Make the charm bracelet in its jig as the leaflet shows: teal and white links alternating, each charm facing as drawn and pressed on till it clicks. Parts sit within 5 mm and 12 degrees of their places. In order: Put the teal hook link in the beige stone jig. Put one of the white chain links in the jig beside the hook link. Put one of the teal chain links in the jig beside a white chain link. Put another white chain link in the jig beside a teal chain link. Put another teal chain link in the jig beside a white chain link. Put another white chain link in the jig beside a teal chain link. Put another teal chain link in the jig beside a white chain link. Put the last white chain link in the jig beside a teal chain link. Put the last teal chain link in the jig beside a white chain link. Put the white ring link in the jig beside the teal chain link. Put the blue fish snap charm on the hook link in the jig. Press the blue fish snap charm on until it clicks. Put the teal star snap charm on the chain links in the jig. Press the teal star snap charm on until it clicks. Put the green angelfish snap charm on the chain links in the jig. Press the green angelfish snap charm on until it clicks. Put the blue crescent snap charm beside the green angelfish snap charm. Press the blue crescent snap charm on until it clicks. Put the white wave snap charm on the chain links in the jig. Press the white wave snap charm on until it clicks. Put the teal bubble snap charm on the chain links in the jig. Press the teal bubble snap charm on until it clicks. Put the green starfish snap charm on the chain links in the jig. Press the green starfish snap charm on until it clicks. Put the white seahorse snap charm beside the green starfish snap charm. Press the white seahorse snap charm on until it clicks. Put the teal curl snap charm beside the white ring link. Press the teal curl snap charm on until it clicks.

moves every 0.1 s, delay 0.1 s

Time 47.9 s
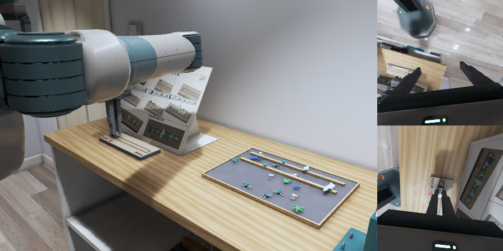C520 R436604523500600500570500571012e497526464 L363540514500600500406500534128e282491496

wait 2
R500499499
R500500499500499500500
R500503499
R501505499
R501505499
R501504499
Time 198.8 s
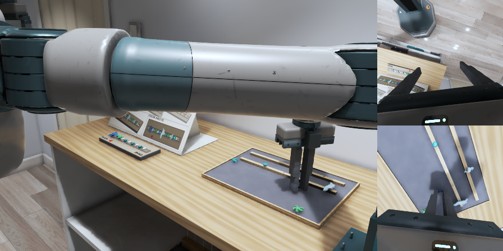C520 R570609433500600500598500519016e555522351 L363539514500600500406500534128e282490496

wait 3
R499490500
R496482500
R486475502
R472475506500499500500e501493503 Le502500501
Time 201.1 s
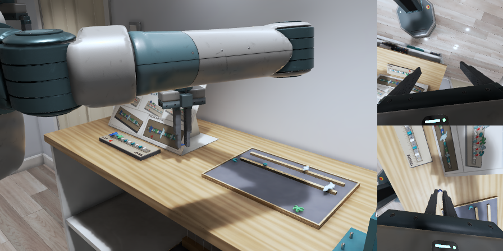C520 R494598480500600499593500538016e548518411 L363539514500600500406500534128e282490496

R441500538501496501500
R442500538501496501500e460500556
R442500539501496500500e457500554
R443500539501496500500
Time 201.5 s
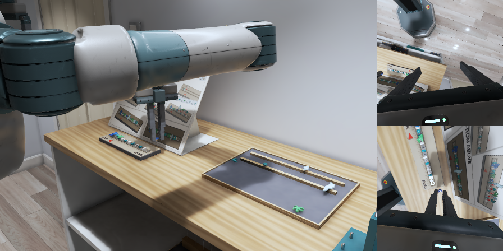C520 R473598493500600499591500542016e535519432 L363539514500600500406500534128e282490496

R443502538501496500500
R445504537501495500500
R453506532501495500500
R463509525501496500500
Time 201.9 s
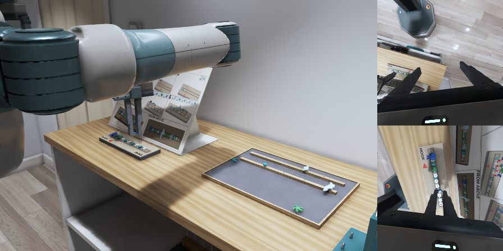C520 R454599507501600499588500547016e519520450 L363540514500600500406500534128e282490496

R477510515501497501500
R489510507501498501500
hold
hold
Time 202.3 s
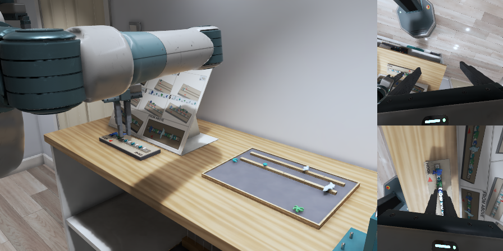C520 R446603513500600500587500550016e509522457 L363540514500600500406500534128e282490496

hold
hold
hold
hold
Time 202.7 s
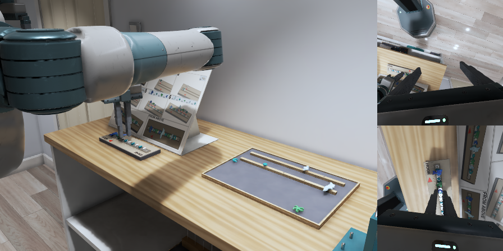C520 R446603513500600500587500550016e509523457 L363540514500600500406500534128e282490496

R501500498
R502500497
hold
hold
hold
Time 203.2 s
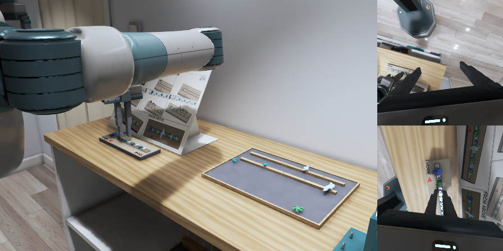C520 R446603513500600500587500550016e510523457 L363540514500600500406500534128e282490496

hold
R501500499500499500500
R501502499500498500500
R501504499
R501505499
R500505499
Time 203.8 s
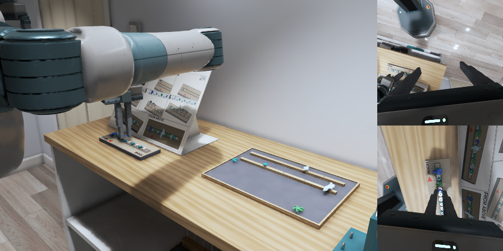C520 R446604513500600500586500551016e510524457 L363540514500600500406500534128e282490496

R500504499
hold
hold
hold
R501500499500500500510
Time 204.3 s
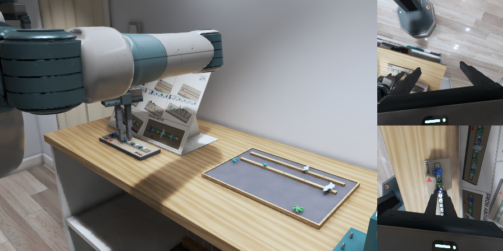C520 R446606513500600500586500551016e509525457 L363539514500600500406500534128e282490496

R501500499500500500508
hold
hold
R500497498
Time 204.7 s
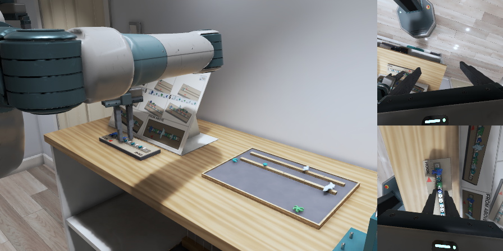C520 R446606513500600500586500551024e509525457 L363540514500600500406500534128e282490496

R500493498
R501492499
R501494499
hold
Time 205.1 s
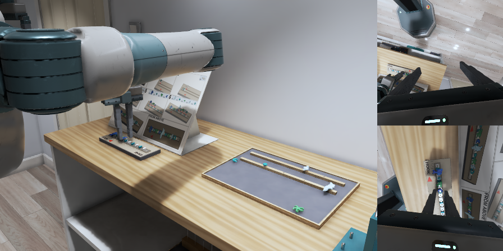C520 R446604513500600500586500552024e509524457 L363540514500600500406500534128e282490496

hold
R499499500500500500476
R499500501
R499504501
R499509500
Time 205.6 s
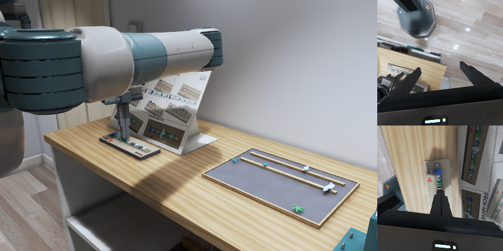C520 R446604513500600500586500551000e509524457 L363540514500600500406500534128e282490496

R500513499
R500516499
R500517499
R500514499
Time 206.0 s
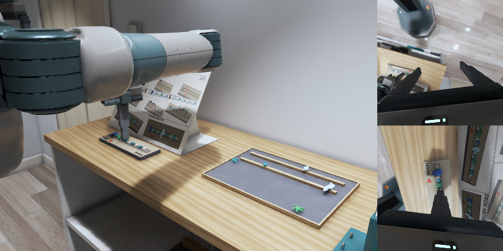C520 R446605513500600500586500551000e509525457 L363539514500600500406500534128e282490496

R500505498
R500497498
R500495498
hold
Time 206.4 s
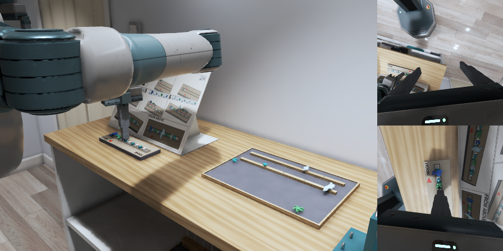C520 R446605513500600500586500551000e509525457 L363540514500600500406500534128e282490496

hold
hold
hold
hold
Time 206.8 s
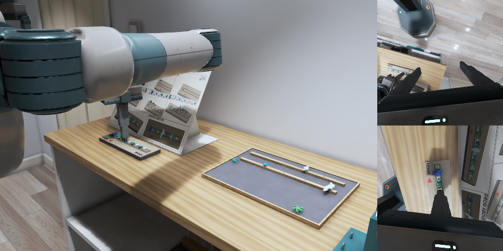C520 R446604513500600500586500551000e509524457 L363539514500600500406500534128e282490496

R499493493500499500540
R500487484500499500540
R510484473501498500540e518488488
R525487464500498500527
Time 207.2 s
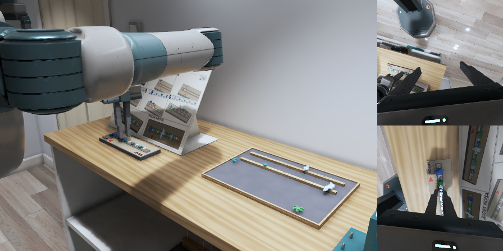C520 R446602511500600500585500552031e510523457 L363540515500600500406500534128e282490496

R540490458500497500500
R550494456
R556496456500497500500
R558497458499497500500
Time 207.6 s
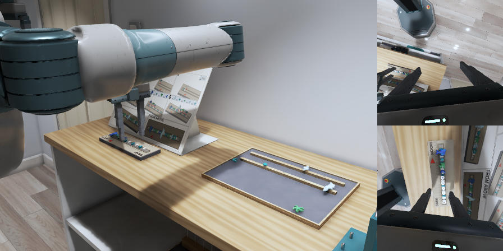C520 R459599497500600501584499555058e527519442 L363539514500600500406500534128e282490496

R559497459499497500500e544497446
R559498460499497500500e540497445
R560499461e537498441
R560499461500497500500e534498439
